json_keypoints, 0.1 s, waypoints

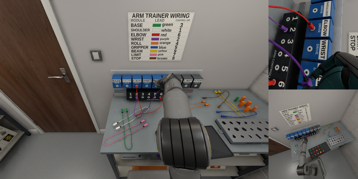R 568 -26 231, 39 -46 -80, 76 65 0, 2, tips 13 29 104, 14 50 106, 6 37 53. Base. Camera 25 158 667, 77 -1 -63, -1 -100 0
{"arm": {"points": [521.0, 29.3, 326.3, 559.9, -33.2, 230.8, 576.7, -18.7, 230.8], "thumb": [12.5, 29.0, 104.5], "index": [14.0, 50.3, 105.6], "middle": [5.8, 37.4, 53.0]}, "base": [0.0, 0.0, 0.000]}

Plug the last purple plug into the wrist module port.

{"arm": {"points": [520.0, 52.9, 331.0, 569.6, -1.3, 235.6, 582.9, 14.8, 235.6], "thumb": [13.5, 35.5, 102.4], "index": [13.8, 43.3, 103.7], "middle": [5.8, 37.4, 54.1]}, "base": [0.0, 0.1, 0.000]}
